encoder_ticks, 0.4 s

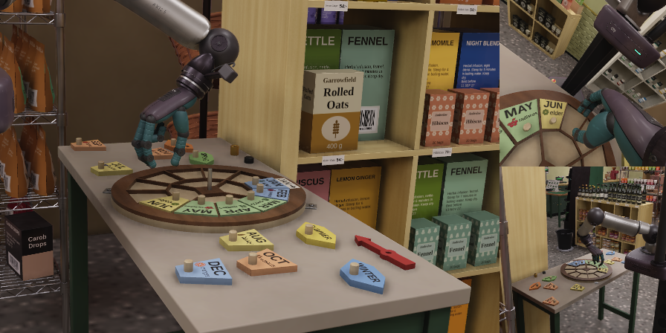R joints -45 73 -59 91 46 91 149, 426 26 88, -3 -5 -100, -100 -4 3, 31, tips 15 24 124, 23 70 126, 6 70 125, -10 40 66, -22 39 59. Torso joints 689. Base. Camera 0 -1224 437, 42 87 -26, 90 -42 5
1540,2877,1379,3083,2569,3078,3743,31,15,24,124,23,70,126,6,70,125,-10,40,66,-22,39,59,689,0,0,2048

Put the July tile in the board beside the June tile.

1324,2840,1400,3149,2439,2927,3545,31,15,24,124,23,70,126,6,70,125,-10,41,65,-21,39,59,688,0,0,2048
